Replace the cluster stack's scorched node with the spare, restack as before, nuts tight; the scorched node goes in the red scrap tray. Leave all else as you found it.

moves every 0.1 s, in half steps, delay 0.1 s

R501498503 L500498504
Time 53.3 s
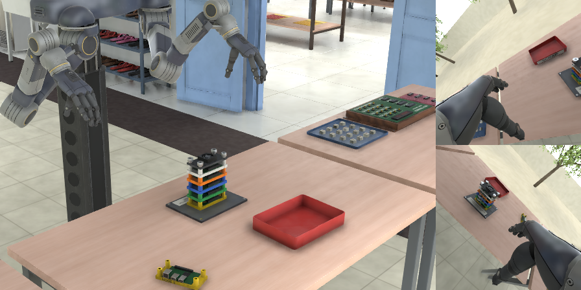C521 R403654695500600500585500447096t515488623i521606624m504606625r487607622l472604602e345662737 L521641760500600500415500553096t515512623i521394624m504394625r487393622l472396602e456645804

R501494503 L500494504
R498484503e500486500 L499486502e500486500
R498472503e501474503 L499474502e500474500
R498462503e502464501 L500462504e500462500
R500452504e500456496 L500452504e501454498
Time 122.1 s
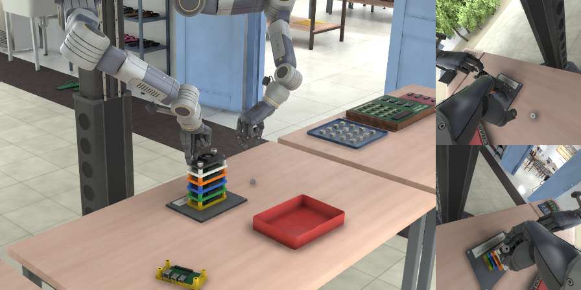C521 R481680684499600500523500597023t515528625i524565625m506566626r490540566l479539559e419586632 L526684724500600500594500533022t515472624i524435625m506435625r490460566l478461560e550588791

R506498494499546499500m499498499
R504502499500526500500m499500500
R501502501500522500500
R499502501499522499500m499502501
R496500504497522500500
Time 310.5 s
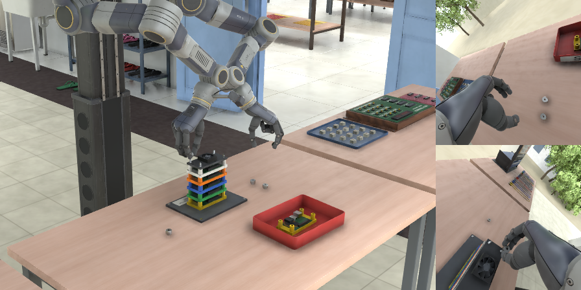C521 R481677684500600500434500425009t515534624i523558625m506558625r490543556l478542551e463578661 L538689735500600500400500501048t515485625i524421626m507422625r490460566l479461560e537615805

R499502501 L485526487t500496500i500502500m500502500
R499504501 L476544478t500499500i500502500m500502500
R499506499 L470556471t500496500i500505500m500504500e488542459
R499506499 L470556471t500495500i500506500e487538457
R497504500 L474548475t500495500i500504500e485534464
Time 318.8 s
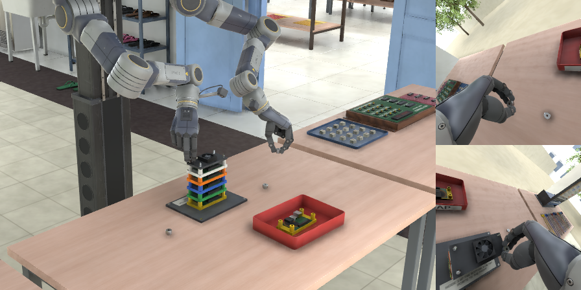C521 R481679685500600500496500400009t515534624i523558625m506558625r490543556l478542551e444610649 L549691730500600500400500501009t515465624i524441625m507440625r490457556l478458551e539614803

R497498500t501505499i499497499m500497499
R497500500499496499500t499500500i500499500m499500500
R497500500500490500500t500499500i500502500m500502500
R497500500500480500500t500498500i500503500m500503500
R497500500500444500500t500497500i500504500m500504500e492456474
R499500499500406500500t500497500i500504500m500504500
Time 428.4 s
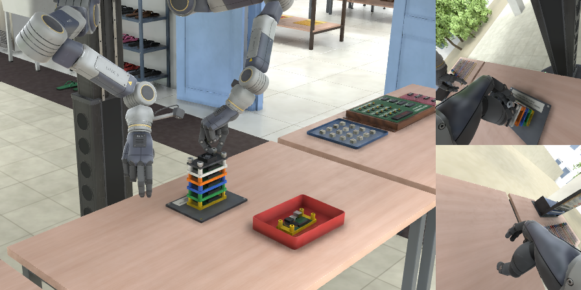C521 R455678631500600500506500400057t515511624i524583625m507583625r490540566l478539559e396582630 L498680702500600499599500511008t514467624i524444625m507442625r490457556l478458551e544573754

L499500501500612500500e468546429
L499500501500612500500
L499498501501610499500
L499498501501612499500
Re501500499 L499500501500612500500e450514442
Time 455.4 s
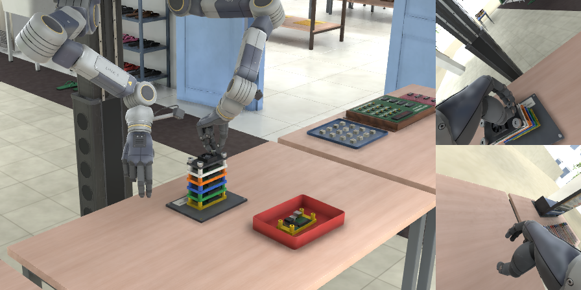C521 R454678631500600500506500400057t515511624i524583625m507583625r490540566l478539559e396582630 L499680702500600500563500423009t516466624i523444625m506441625r490457556l478458550e536583738

Re504500499 L497498500499612499500t497492498m500506498e452506447
L497498500499612499500t496493498i500505498m501505498
L499498501499612499500m501503499
L501498501499608499500t495493498e472490474
L501498501500602500500i498507498e486498488
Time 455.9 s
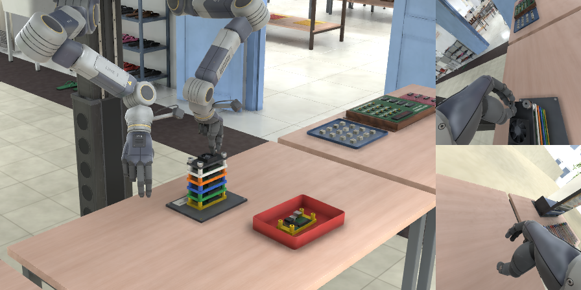C521 R454678631500600500506500400057t515511624i524583625m507583625r490540566l478539559e396582630 L498680702500600500473499404009t517467624i524442626m506443625r490457556l478458550e523581723

L501498501500572500500t495491497
L503498500499530499500t497489497i498509497m500502499
L503498497499506499500t501489497i498510496
hold
L500500503500500500500
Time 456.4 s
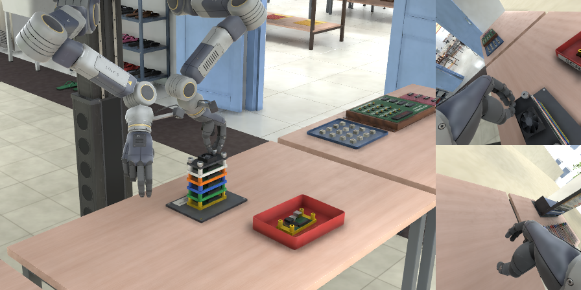C521 R454678631500600500506500400057t515511624i524583625m507583625r490540566l478539559e396582630 L498680703500600501428500431008t513466624i524441626m506445624r490457556l478458550e521580722

Lt502489497i498511496
hold
hold
hold
L500500503500500500500
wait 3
L503498500497498500500t501493498i498507498
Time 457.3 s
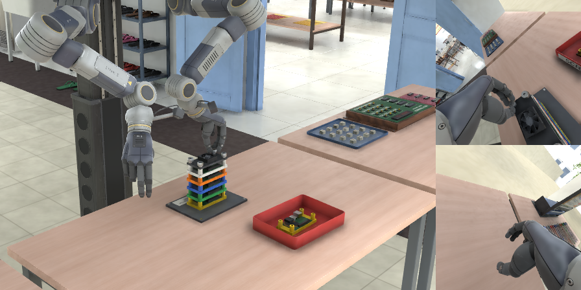C521 R454678631500600500506500400057t515511624i524583625m507583625r490540566l478539559e396582630 L498680703500600501427500431008t514466624i524441626m506445624r490457556l478458550e521580721

L503498497497496500500t500499500i500501500m500501500
L503498497t500501500i500499500m500499500
Lt500502500i500498500m500497500
Lt500504500i500497500m500496500
L503494500t501506500i500493500m500492500r500501501l500501501
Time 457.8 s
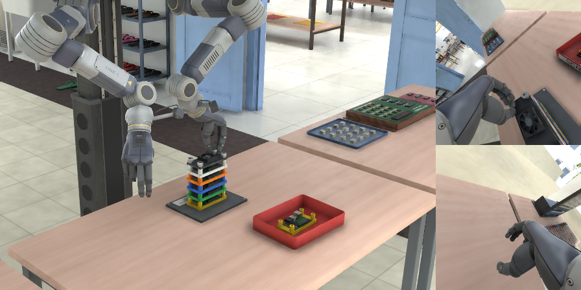C521 R454678631500600500506500400057t515511624i524583625m507583625r490540566l478539559e396582630 L498680702500600500429500430013t513469624i524439626m506442625r490457556l478458550e521580722

L501478501t501513500i500486499m500482500r500503503l501503503
L503462506500496500500t501519500i499480499m500476500r500502506l500501504
L511458514500476500500t501514500m500483501l500501503
L521464522500452500500m500493500r500500503l501501505
L535478530500428500500i500498500m500499500r500500502l501501504
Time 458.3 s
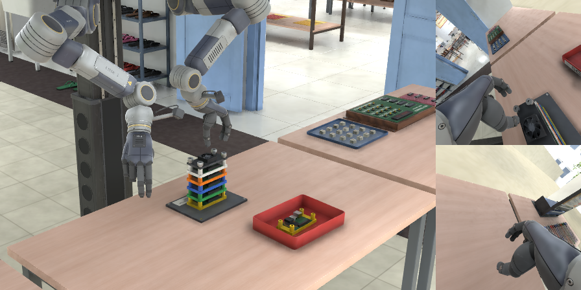C521 R454678631500600500506500400057t515511624i524583625m507583625r490540566l478539559e396582630 L500672703500600500438500422055t515488625i524418625m506417625r490460562l478460555e523576724

L546494536500410500500t500501500r500500502l501500504
L547504541500402500500r500500502l500500502
L546508539500400500500r500500502
L546512539499400501500r500500502
L546516539499400501500
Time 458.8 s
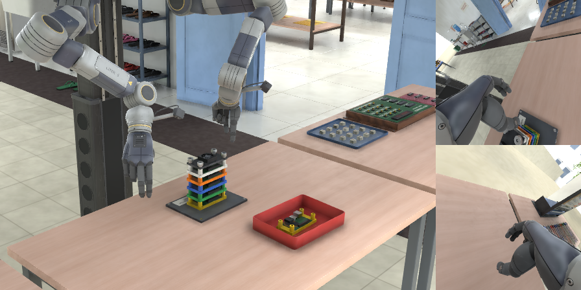C521 R455678631500600500506500400057t515511624i524583625m507583625r490540566l478539559e396582630 L512672713500600500521500402057t515489624i524417625m506417625r490460565l479461559e537578740

L544518541500402500500
L542520538500404500500
L537518533500416500500
L532516528500430500500
L521510519500450500500
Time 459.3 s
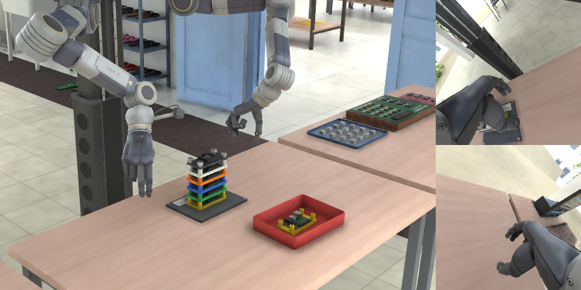C521 R455678631500600500506500400057t515511624i524583625m507583625r490540566l478539559e396582630 L523676721500600500585500448057t515489624i524417625m506417625r490460566l479461559e548582766

L512506513499468501500
L504502507499484501500
L500500503
hold
hold
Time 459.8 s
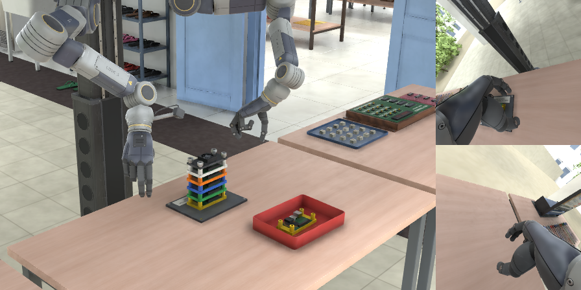C521 R455678631500600500506500400057t515511624i524583625m507583625r490540566l478539559e396582630 L526678724499600500596500473057t515489624i524417625m506417625r490460566l479461559e550583776

hold
hold
hold
L497500503
hold
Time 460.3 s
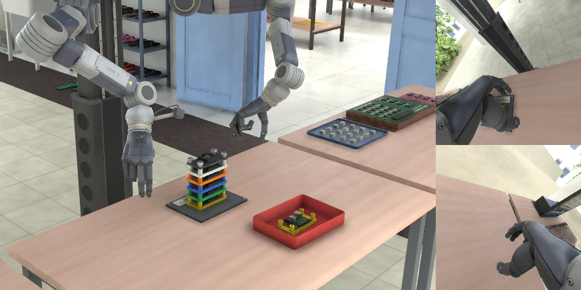C521 R455678631500600500506500400057t515511624i524583625m507583625r490540566l478539559e396582630 L526678724499600500596500473057t515489624i524417625m506417625r490460566l479461559e550583775

hold
hold
hold
hold
hold
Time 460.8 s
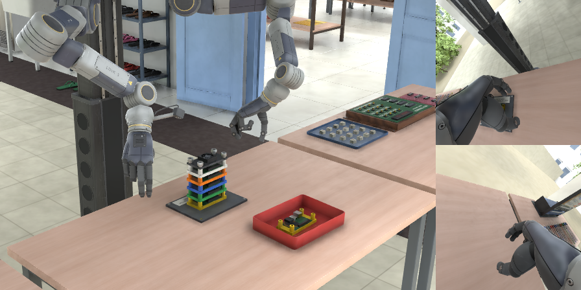C521 R455678631500600500506500400057t515511624i524583625m507583625r490540566l478539559e396582630 L526678724499600500596500473057t515489624i524417625m506417625r490460566l479461559e550583775

done
